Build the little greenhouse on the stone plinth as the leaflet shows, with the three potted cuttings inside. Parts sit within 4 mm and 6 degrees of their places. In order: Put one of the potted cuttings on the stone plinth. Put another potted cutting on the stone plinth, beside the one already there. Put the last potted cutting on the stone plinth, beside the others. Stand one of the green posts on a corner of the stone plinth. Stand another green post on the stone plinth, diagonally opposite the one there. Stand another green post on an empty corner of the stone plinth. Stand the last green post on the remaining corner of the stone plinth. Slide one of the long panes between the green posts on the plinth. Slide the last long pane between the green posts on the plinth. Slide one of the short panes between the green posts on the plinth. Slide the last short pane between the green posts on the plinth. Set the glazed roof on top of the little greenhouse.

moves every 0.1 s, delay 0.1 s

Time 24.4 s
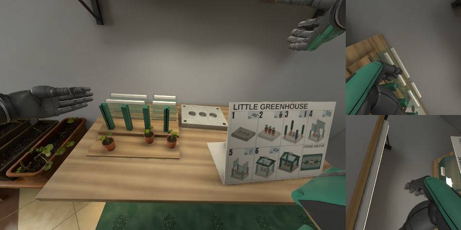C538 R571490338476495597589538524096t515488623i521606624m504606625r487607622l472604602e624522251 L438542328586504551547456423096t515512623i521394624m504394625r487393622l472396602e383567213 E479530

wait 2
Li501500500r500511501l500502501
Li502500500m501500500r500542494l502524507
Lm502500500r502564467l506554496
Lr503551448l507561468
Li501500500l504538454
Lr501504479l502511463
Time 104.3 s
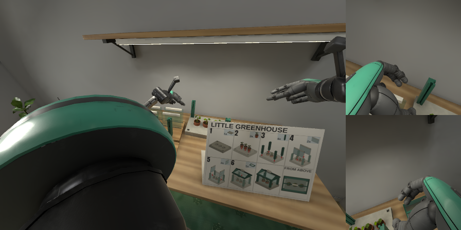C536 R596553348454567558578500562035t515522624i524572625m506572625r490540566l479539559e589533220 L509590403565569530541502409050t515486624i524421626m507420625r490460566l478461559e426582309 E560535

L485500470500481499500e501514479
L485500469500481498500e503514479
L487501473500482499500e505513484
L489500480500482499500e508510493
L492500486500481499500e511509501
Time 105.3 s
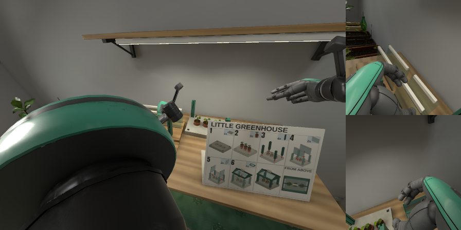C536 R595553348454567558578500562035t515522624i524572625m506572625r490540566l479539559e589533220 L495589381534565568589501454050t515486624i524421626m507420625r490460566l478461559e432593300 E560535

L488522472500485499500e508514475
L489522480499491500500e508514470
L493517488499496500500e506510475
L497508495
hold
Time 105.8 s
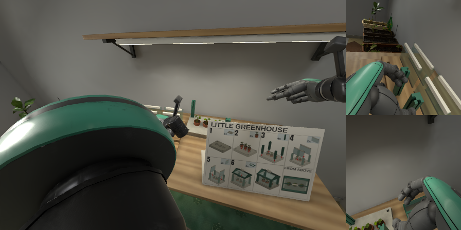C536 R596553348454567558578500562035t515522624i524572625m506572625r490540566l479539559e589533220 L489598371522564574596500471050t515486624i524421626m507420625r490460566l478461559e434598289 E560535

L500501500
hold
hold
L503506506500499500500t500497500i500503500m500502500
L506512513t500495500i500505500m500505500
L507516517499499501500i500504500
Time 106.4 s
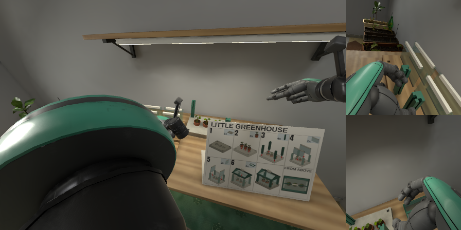C536 R596553348454567558578500562035t515522624i524572625m506572625r490540566l479539559e589533220 L490601374522564574596500472046t515484624i524424626m507422625r490460566l478461559e436599290 E560535

L506517518m500501500
L505515516500500500500t501492499i499504499m500503499r500500498l500500499
L504511512t500499500i500501500m500501500r500500501l500501500
L502505506t500501500i500499500r500500501
Lr500500501
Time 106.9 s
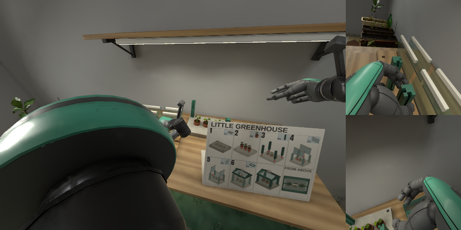C536 R596553348454567558578500562035t515522624i524572625m506572625r490540566l479539559e589533220 L492608381521564574596500472038t515479624i524427625m507426625r490460566l478461559e440600293 E560535

L500500500i500499500
hold
Lt500497500i500503500m500502500
Lt500492500i500509500m500508500
Lt500488500i500512500m500511500
Lt500489500i500512500m500512500
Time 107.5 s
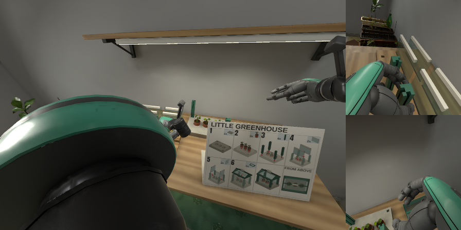C536 R596553348454567558578500562035t515522624i524572625m506572625r490540566l479539559e589533220 L492608381521564574596500472026t515474624i524433626m507432625r490460566l478461559e440600293 E560535

Lt500497500i500506500m500505500
Li500502499m500500499
Lt501492497i499503498m499501498r500500498l501499499
Lt501485496i499505498m499504498r500500497l501499497
L500498500t501485496i499506498m499506498r500500497
L500490500i499508498r500500497l501500497e499498505
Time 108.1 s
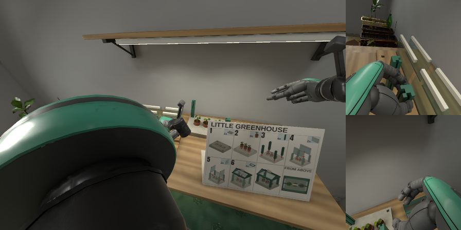C536 R596553348454567558578500562035t515522624i524572625m506572625r490540566l479539559e589533220 L492608381521564574596500472020t515471624i524436625m506435625r490460564l479461557e440600293 E560535

L501481500m500507498r500500497e500497509
L508476501500503500500r500500497l500500498e503498512
L517476503500507500500t502487496r500500497l500500498e506499516
L531476505500513500500e510498521
L543477507500517500500r500499497l500499498e513497524
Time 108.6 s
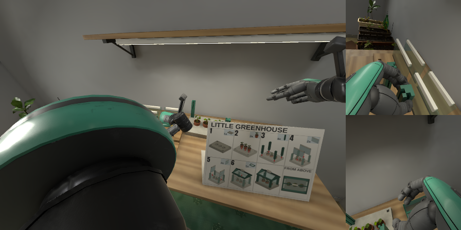C536 R596553348454567558578500562035t515522624i524572625m506572625r490540566l479539559e589533220 L498598382526565572594500466019t515471624i524437625m506436625r490460560l479460554e442599300 E560535

L548477508500519500500e516496526
L549478508500520500500e517495526
L549478508500520500500r499499499l500499499e518494526
L549478508500520500500e519493526
L549478508500520500500e520492525
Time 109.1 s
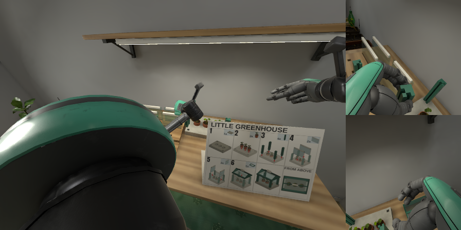C536 R596553348454567558578500562035t515522624i524572625m506572625r490540566l479539559e589533220 L524587385549565558577500436019t515471624i524437625m506436625r490459557l478459552e452596314 E560535

L549478508501520500500r500499499l500499499e521490524
L549477508501520500500e523489523
L549477508500520500500e524488522
L550477509500520499500e526486522
L550478509500520499500e526485520
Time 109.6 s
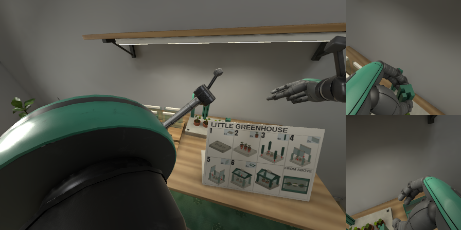C536 R596553348454567558578500562035t515522624i524572625m506572625r490540566l479539559e589533220 L551575388566565538550501413019t515471624i524437625m506436625r490458556l478458551e465590326 E560535

L549481510500520500500e526485518
L547484511500520500500e525484515
L541492513500520499500
L535502515500520499500
L528516518500520500500
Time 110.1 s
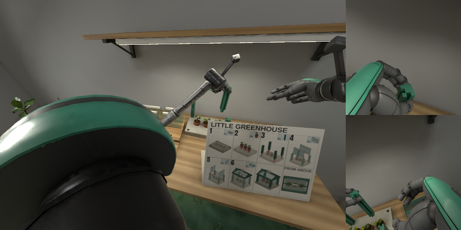C536 R596553348454567558578500562035t515522624i524572625m506572625r490540566l479539559e589533220 L575568393575565512516500401019t515471624i524437625m506436625r490458556l478458551e477582334 E560535

L522526521500520500500
L515537525500520500500
L511544527500520499500
L507548526500518499500
L506547523500516499500
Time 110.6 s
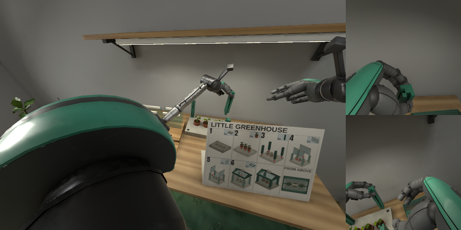C536 R596553348454567558578500562035t515522624i524572625m506572625r490540566l479539559e589533220 L585585404574565485480500402019t515471624i524437625m506436625r490458556l478458551e481578336 E560535

L504540515500510500500
L502530507500504500500
L500517502500501500500
L499506500
hold
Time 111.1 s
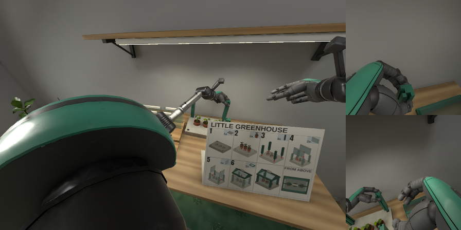C536 R596553348454567558578500562035t515522624i524572625m506572625r490540566l479539559e589533220 L586600409572565475467500406019t515471624i524437625m506436625r490458556l478458551e486577336 E560535

hold
hold
L501501500500498500500
L502501500499497501500
L501503500
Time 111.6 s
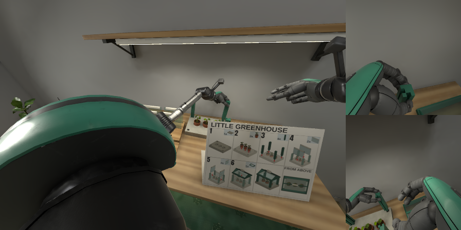C536 R596553348454567558578500562035t515522624i524572625m506572625r490540566l479539559e589533220 L586601409572565476469500405019t515471624i524437625m506436625r490458556l478458551e486578336 E560535

L500504500500499500500
L500506500
L500505500
L500505500
L500505499
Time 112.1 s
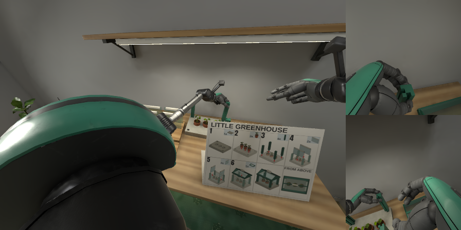C536 R596553348454567558578500562035t515522624i524572625m506572625r490540566l479539559e589533220 L587603410572565477470499404019t515471624i524437625m506436625r490458556l478458551e487578335 E560535

L500505499
L500504500
L500504500
L500504500
L499505500
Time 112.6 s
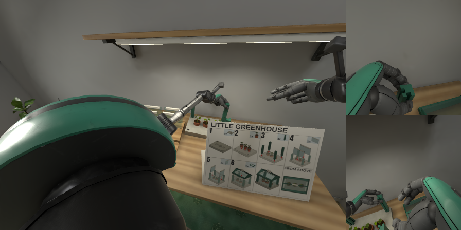C536 R596553348454567558578500562035t515522624i524572625m506572625r490540566l479539559e589533220 L587606409572565477470499404019t515471624i524437625m506436625r490458556l478458551e487579335 E560535

L500504500
L500503500
hold
hold
L499500499t501490497i499506498m500505498r500499500
L499499500t500497499i500502499m500502499
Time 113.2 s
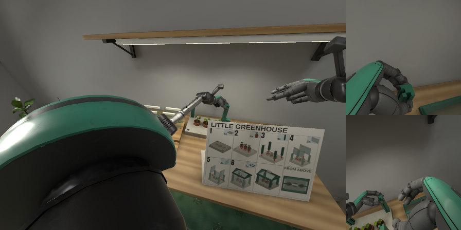C536 R596553348454567558578500562035t515522624i524572625m506572625r490540566l479539559e589533220 L587608410572565477470499404019t515471624i524437625m506436625r490458556l478458551e487579335 E560535

Lt500501500i500499500m500499500r500501500
L497497501t500501500i500498500m500498500r500501500
L490490503t500501500i500498500m500498500
L481484505t500502500i500497500m500498500
L470482503t500505500i500493500m500495500r500500501l500501501
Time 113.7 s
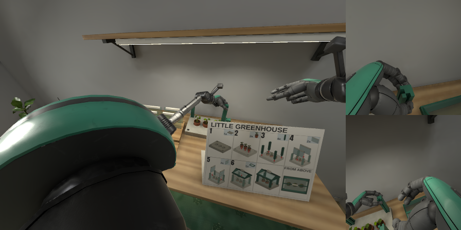C536 R596553348454567558578500562035t515522624i524572625m506572625r490540566l479539559e589533220 L584605411572565477471499404024t515473624i524435625m507434625r490458556l478458551e484579335 E560535

L461484500500500501500t500511500i500489500m500489500r500502503
L454487496500500502500t500511500i500488500m500488500r500501506l501502505
L449491492500500502500r500501504l501501503
L446494489500501502500r500500503l501501506
L445494488500501502500r500500502l500501504
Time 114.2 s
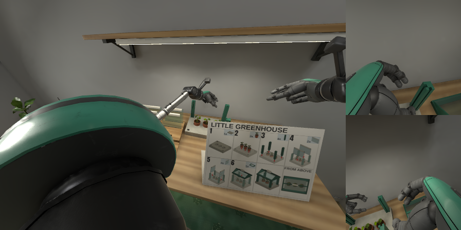C536 R596553348454567558578500562035t515522624i524572625m506572625r490540566l479539559e589533220 L561598409571567478471499404049t515485624i524421625m507421625r490460561l479460555e460580334 E560535

L446494489501500503500r500500502l500501504
L446494489r500500502
L446494490500501502500r500500502
L445494490500501503500r500500502
L445494490500500503500r500500502
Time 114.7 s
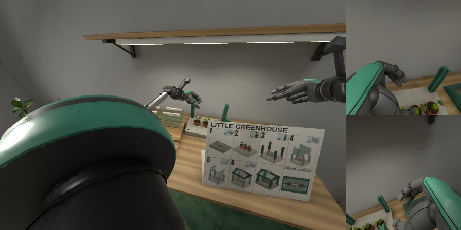C536 R596553348454567558578500562035t515522624i524572625m506572625r490540566l479539559e589533220 L532595404568571479471500404050t515486624i524420625m507420625r490460565l478461559e439580325 E560535

L445495490500500502500
L445495490500500502500
L445495490500501503500
L444495490500500503500e481501477
L444495490500500502500
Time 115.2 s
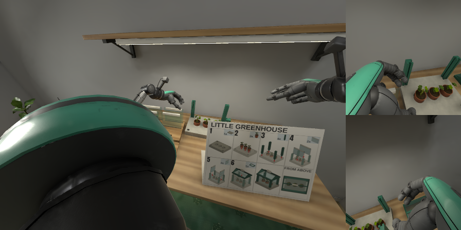C536 R596553348454567558578500562035t515522624i524572625m506572625r490540566l479539559e589533220 L504592399564574481471500404050t515486624i524420625m507420625r490460566l478461559e428583312 E560535

L444495489501500502500
L445495490501500503500
L445499490500500503500
L445504490500500502500
L448513490500500502500
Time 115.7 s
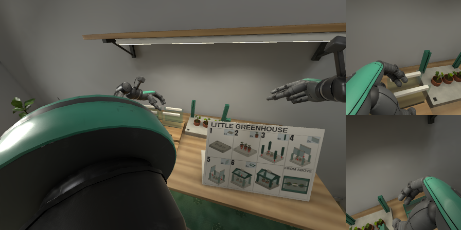C536 R596553348454567558578500562035t515522624i524572625m506572625r490540566l479539559e589533220 L475590394561577482472500404050t515486624i524420625m507420625r490460566l478461559e422583302 E560535

L456519491500500502500
L476521492500501502500
L495519494
L503512496500500501500
hold
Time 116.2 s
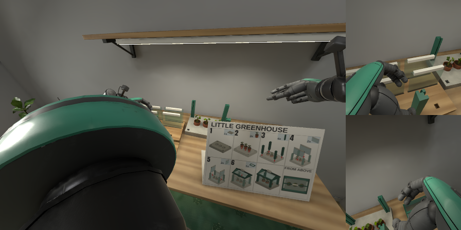C536 R596553348454567558578500562035t515522624i524572625m506572625r490540566l479539559e589533220 L460599391559579482472500404050t515486624i524420625m507420625r490460566l478461559e422585296 E560535

hold
hold
L506505499t500497500i499503500m500503500
L513510498500500499500t500495500i499505500m500505500e502503495
L517513496t500499500i500502500m500502500
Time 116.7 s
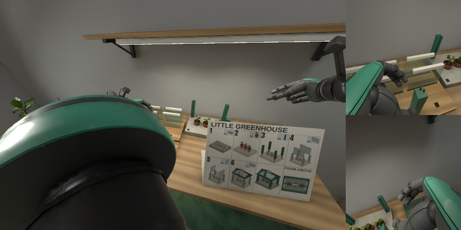C536 R596553348454567558578500562035t515522624i524572625m506572625r490540566l479539559e589533220 L462601390559579482472500404048t515484624i524422625m507422625r490460566l478461559e422586295 E560535

L517514495t500495500i500502500m500501500r500500499
L515513496t500499500i500502500m500501500r499500500
L512510497t500497500m500502500
L507505498t501492499i500505499m500505499r500499498l501500498
L502501499t500498500i500501500m500501500r501500500l501500500
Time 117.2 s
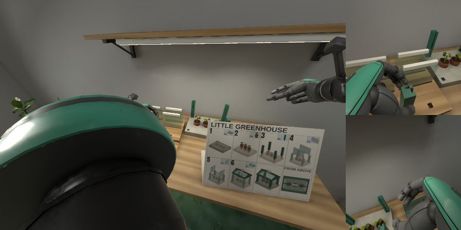C536 R596553348454567558578500562035t515522624i524572625m506572625r490540566l479539559e589533220 L470607388559579482472500404040t515480624i523426625m506425625r490460566l478461559e424589292 E560535

Lt500502500i500499500r500500501
Ll500500501
L500500500t500499500i500502500m500502500
Lt500491500i500509500m500508500
Lt500489500i500511500m500511500
